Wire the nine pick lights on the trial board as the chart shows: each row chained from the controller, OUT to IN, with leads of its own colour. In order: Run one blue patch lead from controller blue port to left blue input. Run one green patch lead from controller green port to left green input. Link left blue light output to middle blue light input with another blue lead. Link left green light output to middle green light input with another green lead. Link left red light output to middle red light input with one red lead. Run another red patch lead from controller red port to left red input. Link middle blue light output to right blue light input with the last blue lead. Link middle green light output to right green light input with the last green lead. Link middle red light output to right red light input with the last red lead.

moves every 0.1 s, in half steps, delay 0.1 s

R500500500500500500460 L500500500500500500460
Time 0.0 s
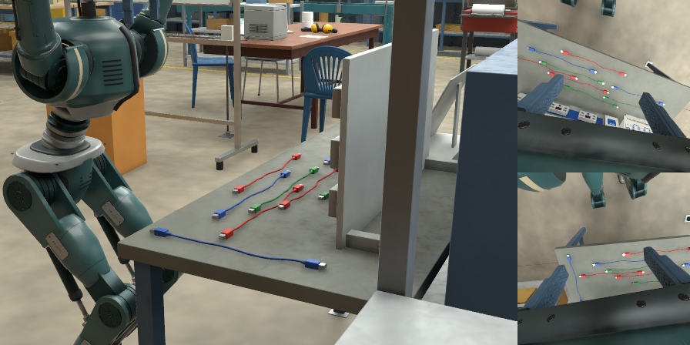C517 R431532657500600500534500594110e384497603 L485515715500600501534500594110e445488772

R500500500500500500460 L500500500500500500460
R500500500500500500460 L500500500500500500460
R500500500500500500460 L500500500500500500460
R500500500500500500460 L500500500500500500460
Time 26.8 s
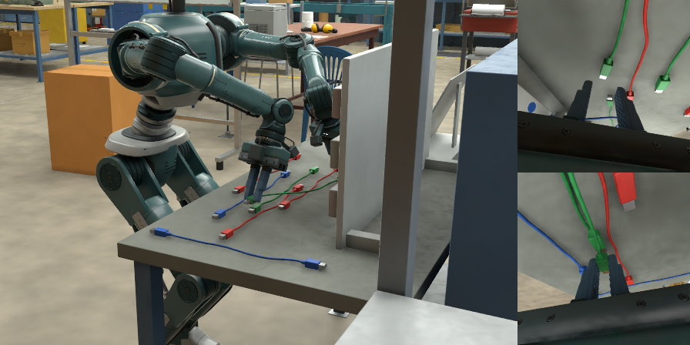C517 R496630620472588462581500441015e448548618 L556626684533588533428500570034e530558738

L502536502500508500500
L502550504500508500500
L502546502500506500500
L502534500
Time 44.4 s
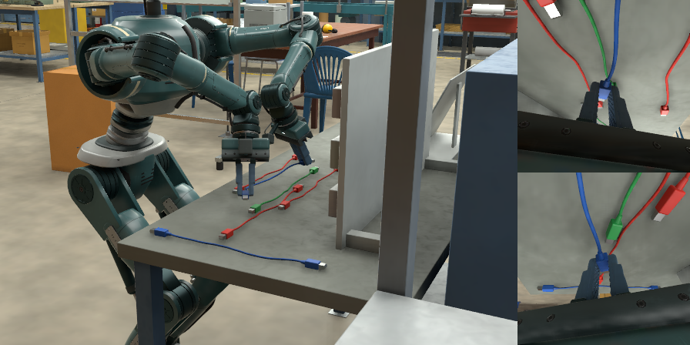C517 R494627620502588452600501505015e447544596 L533628691541588524448500586015e534545740

R555490524500464498500 L546490488500534500500
R555488526500462498500 L543488486500536500500
R555488528500462500500 L543488484500536500500
R557490528502464500500 L543490482500536498500
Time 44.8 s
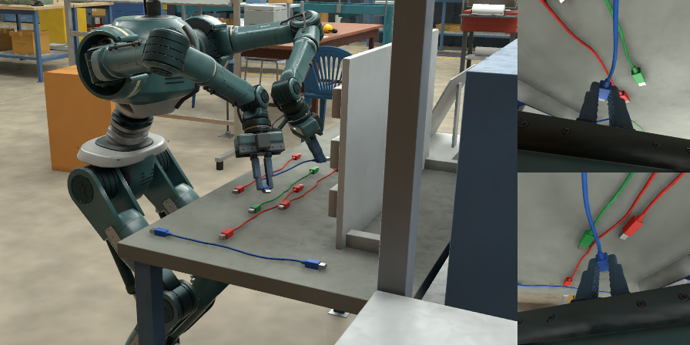C517 R507624626516588455594501534015e453542601 L544625688545588512475500597015e535542747

R557490530502464500500 L541490480500536498500
R557490530500462500500 L541488480498536500500
R557490532500462500500 L541488480498534500500
R559490533500464498500 L539488478500534500500
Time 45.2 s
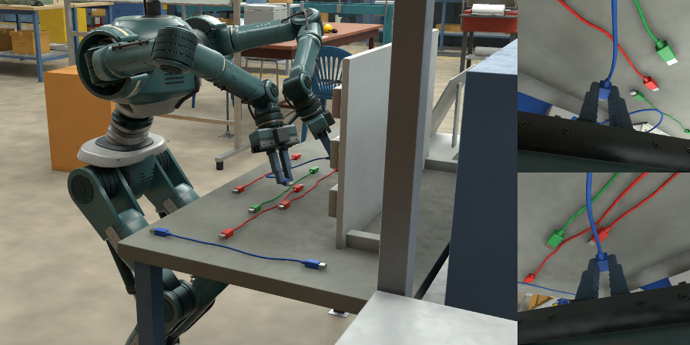C517 R517622632526588460583501556015e457541604 L552623685547588501498500600015e536541751

R560490535500464498500 L537490476502536500500
R562490537500462500500 L539488474500536500500
R564488537500462500500 L539488474500536500500
R565490533500464500500 L541490472500536500500e500498508
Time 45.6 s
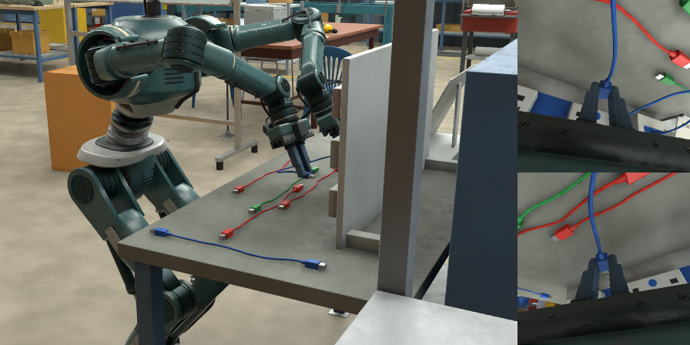C517 R532620640536588470563501578015e463542609 L561621679545588488527500596015e536541755

R569492517502468500500 L545492468500534500500
R566494503502472498500 L547494466500530498500
R544498496500484498500 L531498477500518498500
L512498489498508500500
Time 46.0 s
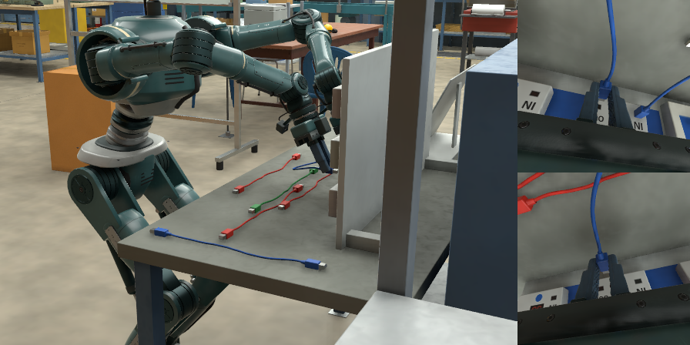C517 R544619642541588477547501588015e465543612 L569620673542588479545500589015e536542754

hold
R498498500500500500500 L498500500500500500500
hold
hold
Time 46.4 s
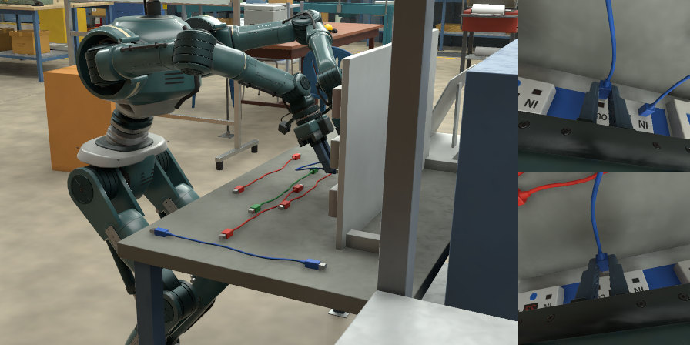C517 R545619642541588477546501589015e466544612 L570619673542588478546500589015e536543754

L512500499500502502500
L524502499502502502500
L526502495
L520502491
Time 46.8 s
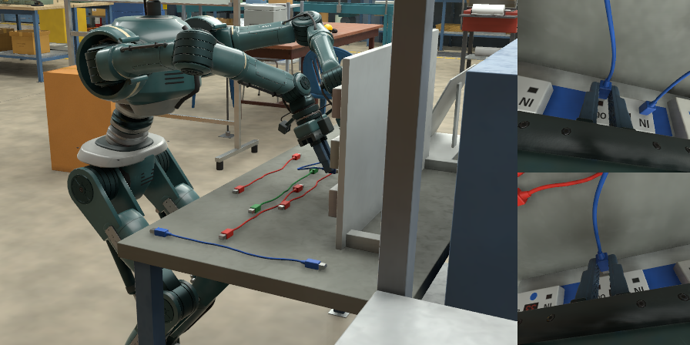C517 R545619642541588477547501588015e466544612 L573620672541589478547500588015e537544753

L518500491
L520500491
L520500489
L522500489
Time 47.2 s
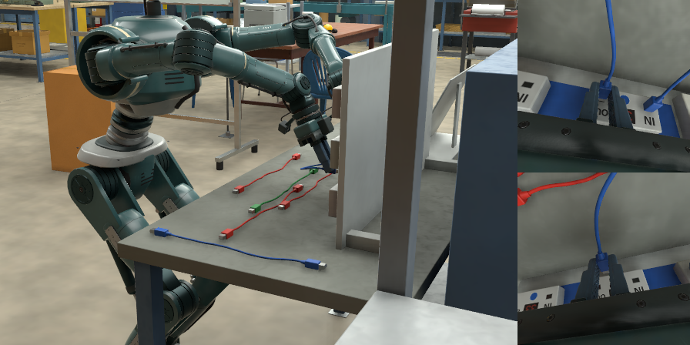C517 R544619642541588477547501588015e466544612 L576620670541589478547500588015e536545751

L524500489
L524500489
hold
hold
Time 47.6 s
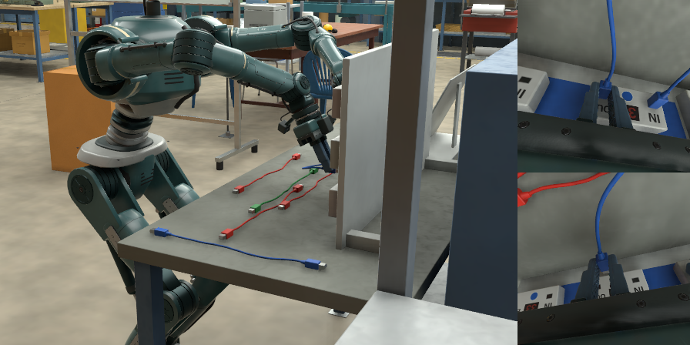C517 R544618642542588477547501588015e466544612 L579620669540589479547500588015e536546749

L506502498
L498502502
L496500504
hold
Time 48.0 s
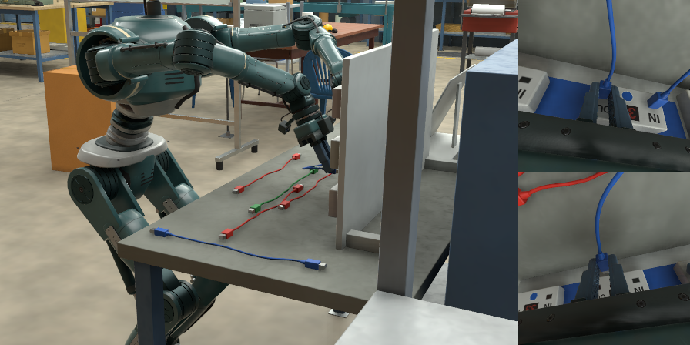C517 R545619642541588477547501588015e466544612 L579620669541588478547500588015e536546750

hold
L498500502500500502519
hold
L498500502500500500500
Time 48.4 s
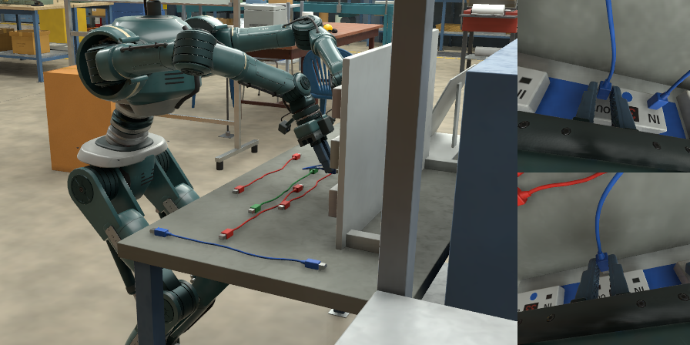C517 R544619642541588477547501588015e466544612 L578620670540589478547500588029e536546750

hold
R502500502 L498496502
R515500511 L490478506
R529502523 L479462513
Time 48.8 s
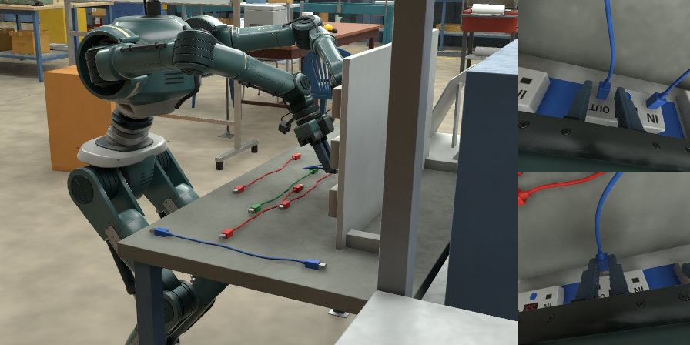C517 R546619643541588477547501588015e467544613 L577618670541589478547500588034e536545751

R535502527 L465460532
R533502525 L456468550e496458556
R533500521 L447476560500498500500e495462564
R535500519 L439478561
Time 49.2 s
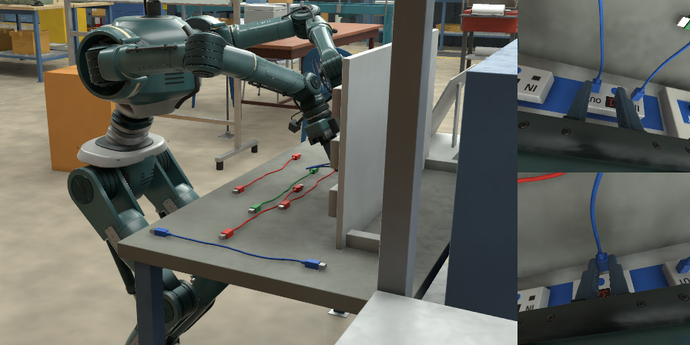C517 R552619648541588477547501588015e471546618 L570611678541588478547500588034e536539759

R535500513 L436482559
R530500509 L442484551500500500500
R518500503 L463490532
R508500502 L486496511
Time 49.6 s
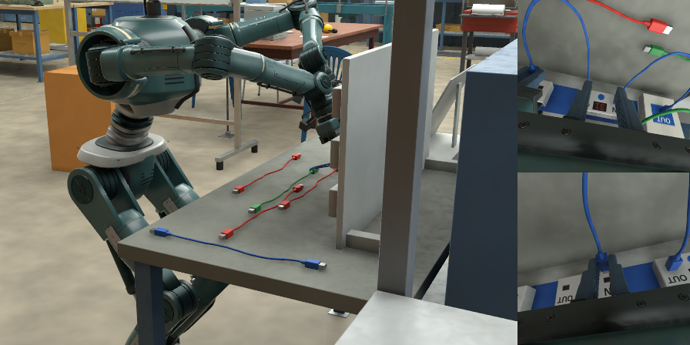C517 R559619650541588477547501588015e475548624 L558607689542588478547500588034e534534771

hold
hold
R507498488498498498500
R513498475
